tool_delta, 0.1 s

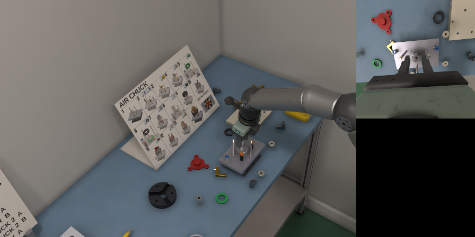R 123 1144 1039, -14 98 11, 63 0 77, 31. Base. Camera 1256, -6 70 71, 100 9 0

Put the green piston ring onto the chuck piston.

R509499454 B500500500
